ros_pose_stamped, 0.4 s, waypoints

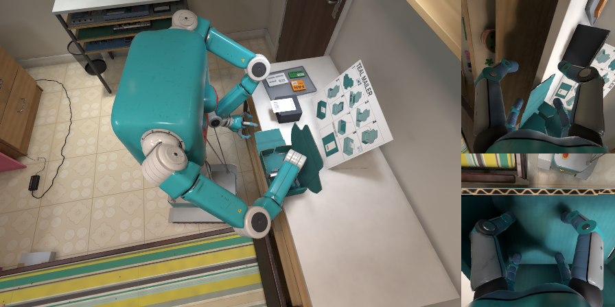R 447 -168 15, 1 0 -100, 55 84 1, 92, tips 0 -53 123, 53 0 123, 0 53 123, -53 0 123. L 304 122 22, 81 15 -56, 11 91 41, 82, tips 0 48 123, 48 0 123, 0 -48 123, -48 0 123. Base. Camera 220 -542 1014, -1 46 -89, 100 0 -1
right_pose: {position: {x: 0.4468, y: -0.1685, z: 0.0149}, orientation: {x: 0.286, y: 0.958, z: 0.002, w: 0.002}}
right_gripper: {position: 0.0925}
right_thumb: {thumb_x: 0.0000, thumb_y: -0.0529, thumb_z: 0.1232}
right_index: {index_x: 0.0528, index_y: 0.0000, index_z: 0.1230}
right_middle: {middle_x: 0.0000, middle_y: 0.0530, middle_z: 0.1234}
right_ring: {ring_x: -0.0529, ring_y: 0.0000, ring_z: 0.1233}
left_pose: {position: {x: 0.3035, y: 0.1217, z: 0.0219}, orientation: {x: 0.143, y: 0.873, z: 0.160, w: 0.438}}
left_gripper: {position: 0.0823}
left_thumb: {thumb_x: 0.0000, thumb_y: 0.0480, thumb_z: 0.1232}
left_index: {index_x: 0.0479, index_y: 0.0000, index_z: 0.1233}
left_middle: {middle_x: 0.0000, middle_y: -0.0477, middle_z: 0.1231}
left_ring: {ring_x: -0.0479, ring_y: 0.0000, ring_z: 0.1230}
base: {forward: 0.0000, left: 0.0000, turn_left: 0.000}

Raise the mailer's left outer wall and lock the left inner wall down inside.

right_pose: {position: {x: 0.4463, y: -0.1685, z: 0.0052}, orientation: {x: 0.287, y: 0.958, z: 0.000, w: 0.000}}
right_gripper: {position: 0.0915}
right_thumb: {thumb_x: 0.0000, thumb_y: -0.0525, thumb_z: 0.1231}
right_index: {index_x: 0.0537, index_y: 0.0000, index_z: 0.1233}
right_middle: {middle_x: 0.0000, middle_y: 0.0522, middle_z: 0.1238}
right_ring: {ring_x: -0.0568, ring_y: 0.0000, ring_z: 0.1238}
left_pose: {position: {x: 0.3374, y: 0.1241, z: 0.0197}, orientation: {x: 0.132, y: 0.871, z: 0.152, w: 0.449}}
left_gripper: {position: 0.0824}
left_index: {index_x: 0.0482, index_y: 0.0000, index_z: 0.1233}
left_middle: {middle_x: 0.0000, middle_y: -0.0484, middle_z: 0.1231}
left_ring: {ring_x: -0.0481, ring_y: 0.0000, ring_z: 0.1230}
base: {forward: -0.0002, left: 0.0000, turn_left: 0.001}
